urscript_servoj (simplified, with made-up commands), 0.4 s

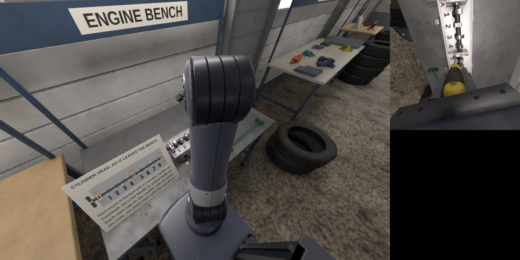R joints 34 16 88 -4 69 -133, 397 -249 338, 7 -13 -99, 98 17 5, 33. Torso joints 574. Base. Head -40 48. Camera 1 102 778, 51 -43 -74, -65 -76 0
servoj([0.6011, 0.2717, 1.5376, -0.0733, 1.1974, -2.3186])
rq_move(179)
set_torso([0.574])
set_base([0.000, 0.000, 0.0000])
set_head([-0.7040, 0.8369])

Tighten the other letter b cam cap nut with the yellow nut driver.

servoj([0.6024, 0.2774, 1.5331, -0.0734, 1.1959, -2.3211])
rq_move(255)
set_head([-0.7013, 0.8373])
